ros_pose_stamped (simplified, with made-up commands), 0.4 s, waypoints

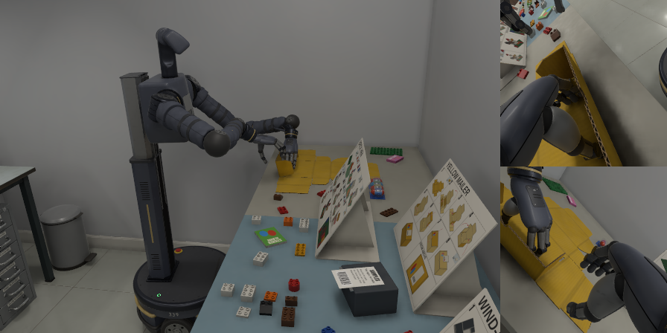R 489 -82 118, 27 4 -96, 93 23 28, 60, tips 15 10 124, 21 84 125, 4 84 125, -13 85 122, -27 87 109. L 544 75 16, -2 -1 -100, 14 99 -1, 84, tips 15 4 124, 21 -96 125, 4 -93 124, -13 -96 122, -27 -93 108. Base. Camera 549 -1775 726, -9 93 -36, 100 8 -5
right_pose: {position: {x: 0.4890, y: -0.0822, z: 0.1184}, orientation: {x: 0.614, y: 0.777, z: 0.101, w: 0.096}}
right_gripper: {position: 0.0597}
right_thumb: {thumb_x: 0.0148, thumb_y: 0.0095, thumb_z: 0.1244}
right_index: {index_x: 0.0210, index_y: 0.0840, index_z: 0.1252}
right_middle: {middle_x: 0.0037, middle_y: 0.0844, middle_z: 0.1253}
right_ring: {ring_x: -0.0128, ring_y: 0.0849, ring_z: 0.1218}
right_little: {little_x: -0.0275, little_y: 0.0868, little_z: 0.1094}
left_pose: {position: {x: 0.5443, y: 0.0755, z: 0.0156}, orientation: {x: -0.070, y: -0.997, z: 0.003, w: 0.009}}
left_gripper: {position: 0.0836}
left_thumb: {thumb_x: 0.0150, thumb_y: 0.0044, thumb_z: 0.1242}
left_index: {index_x: 0.0212, index_y: -0.0957, index_z: 0.1253}
left_middle: {middle_x: 0.0041, middle_y: -0.0927, middle_z: 0.1236}
left_ring: {ring_x: -0.0125, ring_y: -0.0960, ring_z: 0.1221}
left_little: {little_x: -0.0269, little_y: -0.0934, little_z: 0.1075}
base: {forward: 0.0000, left: 0.0000, turn_left: 0.000}

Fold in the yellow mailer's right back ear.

right_pose: {position: {x: 0.4843, y: -0.0919, z: 0.0849}, orientation: {x: 0.670, y: 0.730, z: 0.097, w: 0.094}}
right_gripper: {position: 0.0741}
right_thumb: {thumb_x: 0.0147, thumb_y: 0.0004, thumb_z: 0.1244}
right_index: {index_x: 0.0210, index_y: 0.0933, index_z: 0.1252}
right_middle: {middle_x: 0.0037, middle_y: 0.0936, middle_z: 0.1253}
right_ring: {ring_x: -0.0128, ring_y: 0.0942, ring_z: 0.1218}
right_little: {little_x: -0.0275, little_y: 0.0952, little_z: 0.1072}
left_pose: {position: {x: 0.5432, y: 0.0783, z: -0.0114}, orientation: {x: -0.070, y: -0.997, z: -0.002, w: 0.017}}
left_gripper: {position: 0.0827}
left_thumb: {thumb_x: 0.0149, thumb_y: 0.0020, thumb_z: 0.1247}
left_middle: {middle_x: 0.0043, middle_y: -0.0981, middle_z: 0.1257}
left_ring: {ring_x: -0.0125, ring_y: -0.0963, ring_z: 0.1221}
left_little: {little_x: -0.0277, little_y: -0.0968, little_z: 0.1059}
base: {forward: 0.0000, left: 0.0000, turn_left: 0.001}
